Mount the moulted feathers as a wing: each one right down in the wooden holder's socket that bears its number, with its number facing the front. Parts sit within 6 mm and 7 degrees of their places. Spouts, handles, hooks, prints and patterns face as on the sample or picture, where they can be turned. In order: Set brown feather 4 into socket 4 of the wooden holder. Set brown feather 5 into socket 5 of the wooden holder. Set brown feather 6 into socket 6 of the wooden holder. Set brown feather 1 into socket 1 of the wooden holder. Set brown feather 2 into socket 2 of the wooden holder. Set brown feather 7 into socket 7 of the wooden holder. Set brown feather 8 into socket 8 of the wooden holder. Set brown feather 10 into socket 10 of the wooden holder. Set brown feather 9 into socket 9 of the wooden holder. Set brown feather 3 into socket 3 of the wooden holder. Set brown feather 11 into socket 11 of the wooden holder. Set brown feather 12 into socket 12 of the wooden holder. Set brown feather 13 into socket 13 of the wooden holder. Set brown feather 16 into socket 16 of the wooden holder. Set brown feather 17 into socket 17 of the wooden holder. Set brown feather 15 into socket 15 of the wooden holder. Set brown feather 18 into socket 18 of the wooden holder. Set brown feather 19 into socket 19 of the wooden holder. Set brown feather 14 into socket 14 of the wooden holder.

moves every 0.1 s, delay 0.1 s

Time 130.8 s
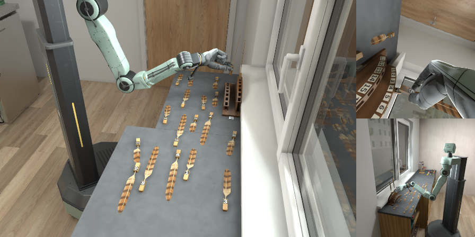C535 R573678616596524484519491598004t520539649i522569651m508554575r487552567e439698611

R519508489496499498500t502511497i501490496
R511507496499500501500t502513496i502488496
R504505499
Rt501509498i501491498
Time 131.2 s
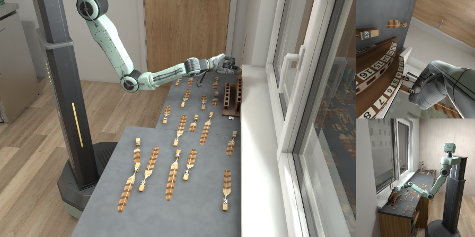C535 R580681611596520483518496598003t520539649i522569651m508554575r487552567e443696610

Ri501490497
hold
R500500500501500500500
R499503501501500499500
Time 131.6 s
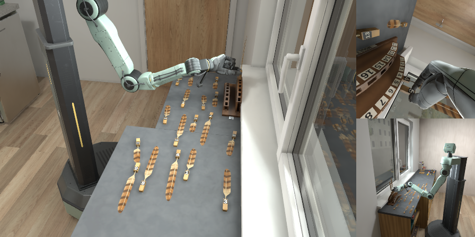C535 R580681611596521483518496598004t520538649i522569651m508554575r487552567e443696610

R499506501501500499500
R499507501501500499500
R499507500
hold
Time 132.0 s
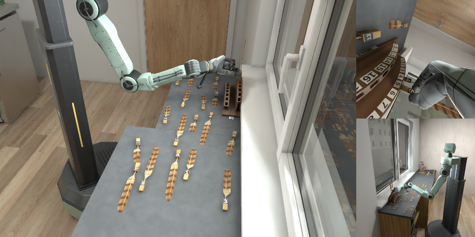C535 R580683612597519483518494598004t520538649i522569651m508554575r487552567e441697610

R500502500t502510497
Rt502512497i502488496
Rt502510497i502490497
R500502500t502512497i502487496
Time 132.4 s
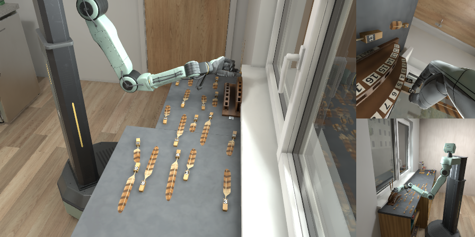C535 R580684612597519483518494598003t519539649i521569651m508554575r487552567e441697610

R500503500t502513496i502486495
R500505500t502514496i502485495
R501506500t503515495i503484494
R501508500500500501500i503483494
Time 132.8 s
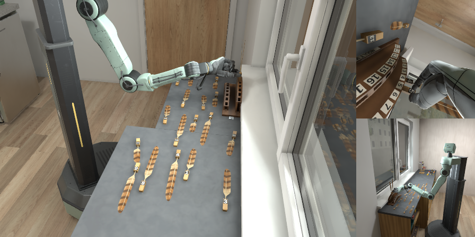C535 R580685612597519483518494598003t519539649i521569651m508554575r487552567e441697611

R501510499499500502500i503484494
R500511499498500502500t503515496
R500508499
R500506500
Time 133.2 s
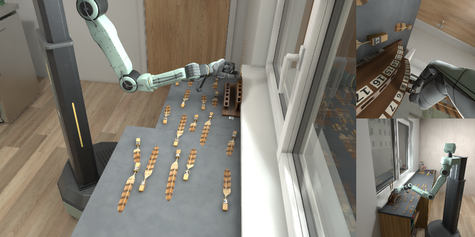C535 R580688611596520483518496598003t518540648i522569651m508554575r487552567e441697611

hold
hold
R500504500
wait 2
R501504500
